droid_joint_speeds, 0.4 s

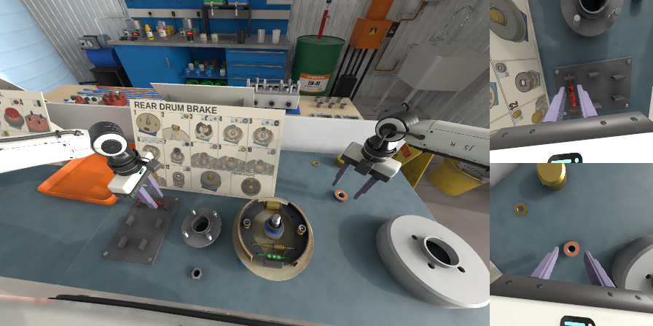R joints 92 50 -107 86 -88 75 -104, 512 -310 57, 0 0 -100, -64 -77 0, 64. L joints 92 69 -108 113 84 -75 -46, 399 338 52, 0 0 -100, -100 0 0, 30. Torso joints 369. Base. Head 6 47. Camera 149 9 537, 68 7 -73, 11 -99 0

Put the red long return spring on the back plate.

[0.00, 0.00, 0.00, 0.00, 0.00, 0.00, 0.00, 0.50, -0.06, -0.02, -0.03, -0.03, -0.04, 0.07, 0.01, 0.77, -0.001, 0.000, 0.000, 0.000, 0.00, 0.00]
